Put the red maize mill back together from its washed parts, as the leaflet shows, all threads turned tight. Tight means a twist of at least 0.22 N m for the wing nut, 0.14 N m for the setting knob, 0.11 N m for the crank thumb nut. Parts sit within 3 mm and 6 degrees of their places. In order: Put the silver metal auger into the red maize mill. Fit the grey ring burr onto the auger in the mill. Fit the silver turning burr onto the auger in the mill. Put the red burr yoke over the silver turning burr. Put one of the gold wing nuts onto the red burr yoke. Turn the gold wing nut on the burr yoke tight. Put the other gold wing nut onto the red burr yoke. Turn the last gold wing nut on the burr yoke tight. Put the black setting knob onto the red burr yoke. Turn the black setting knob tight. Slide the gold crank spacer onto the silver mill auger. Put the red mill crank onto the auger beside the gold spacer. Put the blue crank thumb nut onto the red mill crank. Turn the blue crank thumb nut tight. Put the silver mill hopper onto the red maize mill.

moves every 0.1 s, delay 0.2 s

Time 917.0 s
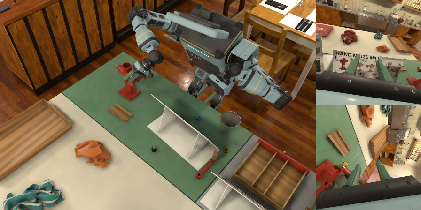C550 R452812556429564471452426453044e466760646 L558788500428540444439499579049e665800513

R478502518491499482500
R482501515493500487500
R490500508496500493500
hold
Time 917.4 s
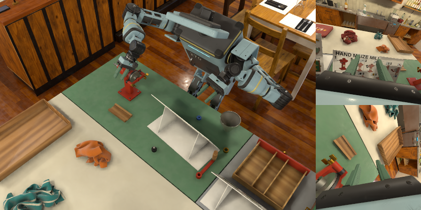C550 R441813564450577460432437462044e458767663 L558788500427540444439499579049e665800513

hold
hold
B500500501
B503502508
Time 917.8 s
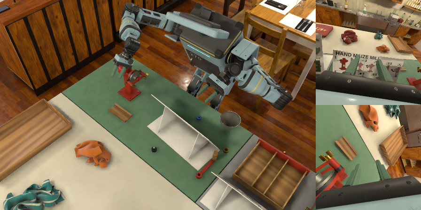C550 R439813565453578458430439463044e458768665 L558788500428540444439499579049e665800513

B507505521
B512508536
B516510549
B520513559
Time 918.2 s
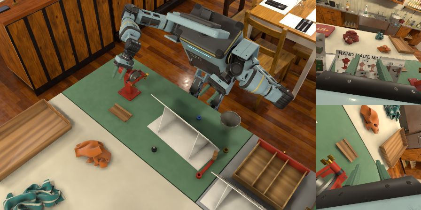C550 R442813556455578456432438461044e456768653 L564787497430540441435500576049e672800514

B522515566
B523516570
R501500500 B523516570
B521515567
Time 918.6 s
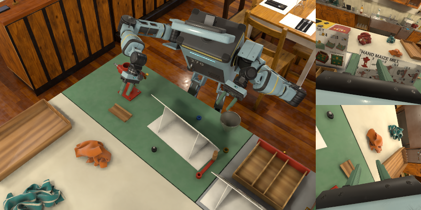C550 R460813519464578449440439448044e456768615 L590788483442540429422500563049e694800521

B519513560
B516511549
B512508537
B507505523
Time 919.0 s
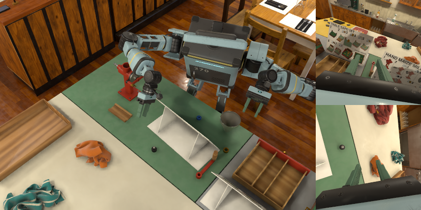C550 R486813484474578443452439438044e462768580 L621788474457540419411499547049e714800531

hold
hold
hold
hold
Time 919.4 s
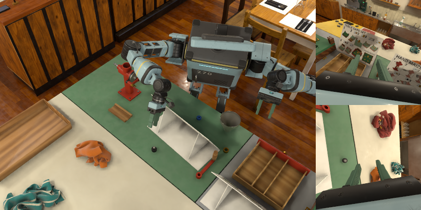C550 R495813475478578442455439435044e464768572 L630788473462540417409499541049e718800534

hold
hold
hold
R500503500500500499500
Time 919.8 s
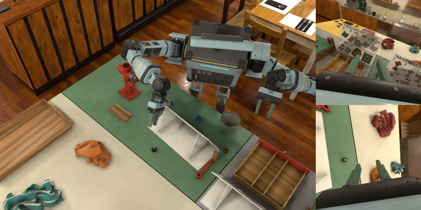C550 R494813476478578441455438435044e464768573 L630788473462540417409499541049e718800534

R501517500503498495500
R502533501507495489500
R503546502511493482500
R505552503514491477500
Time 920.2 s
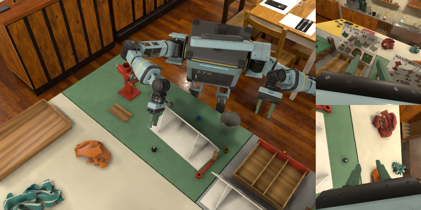C550 R495819476483581444453443432044e463772572 L630788473462540417409499541049e718800534

R506554503516490475500
R506553503516490475500e499535490
R505552504514491478500e503533487
R504548503512493482500e506533487
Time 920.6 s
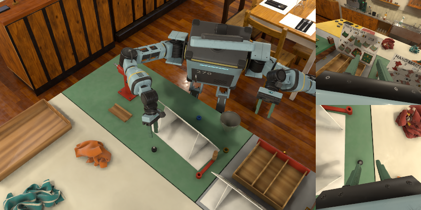C550 R497841477520591463449477417044e460787569 L630788473462540417409499541049e718800534

R502541502507496490500
R502531500
R501517500
R500505501
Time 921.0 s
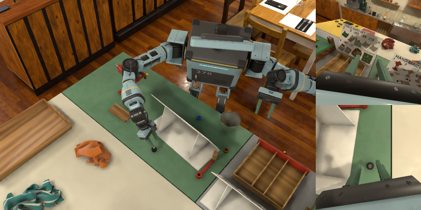C550 R498861478542588479454500411044e462799565 L630788473462540417409499541049e718800534

R500500501500500500500
hold
R500501500
R500504500
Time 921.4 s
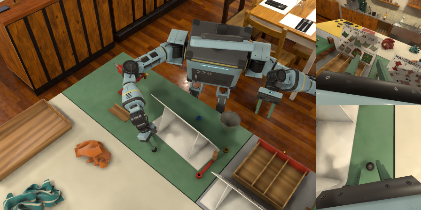C550 R498864479542588478454500411044e462799565 L630788473462540417409499541049e718800534

R499507500
R499510499
R500512499
R501514500
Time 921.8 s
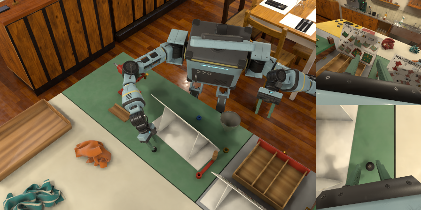C550 R498867479542588479454500411044e463801565 L630788473462540417409499541049e718800534

R500513500
R499508500
hold
hold
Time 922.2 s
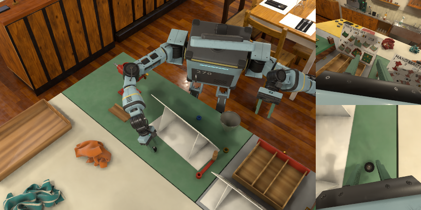C550 R498872479542588479454500411044e463803564 L630788473462540417409499541049e718800534

R500500500500500500460
R500500500500500500460
R500500500500500500460
R500500500500500500471
hold
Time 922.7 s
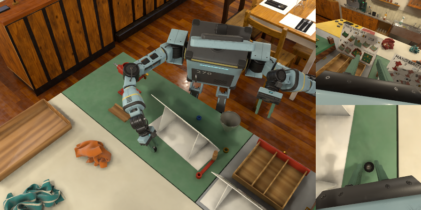C550 R498872479542588479454500411021e463803564 L630788473462540417409499541049e718800534

hold
hold
hold
R501483500501501499500 L486498490502500506505
R502466501502504498500 L471496480504500512500
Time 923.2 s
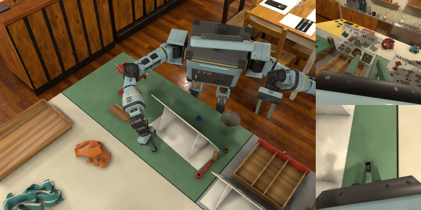C550 R498872479542588479454500411014e463803564 L630788473462540417409499541049e718800534

R503460501507515493500 L460495473506501519500
R507461503512525487500 L454494471508501524500
R509462504515530485500e495482508 L451494475510502526500
R509464504517530484500e497483506 L449496482511502526500e464515474
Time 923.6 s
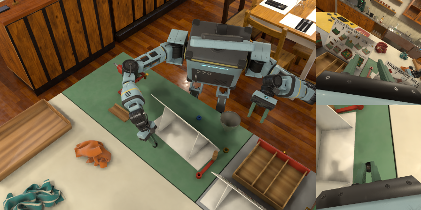C550 R500856479546586478437514424015e461797567 L614786462451536421413472541054e705804521

R509467504518530483500e498487505 L449499494513503527500e467517480
R509469503519530483500e498488506 L448501505514504528500e466522484
R509471504520529483500 L450504515515504527500e466527487
R509471504521528483500 L452506523516505526500e467529491
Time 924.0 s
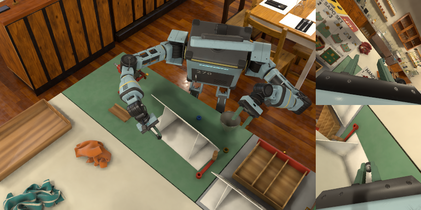C550 R504841481556579476419548467015e460790569 L591785459435527429435433535054e690812511

R509472503522528483500 L452506526518506525500e465531494
R509472503523527483500 L451506525519507525500e460532496
R509473504524526483500 L448507523519507523500e455531498
R509472504525525483500 L447506521518507520500
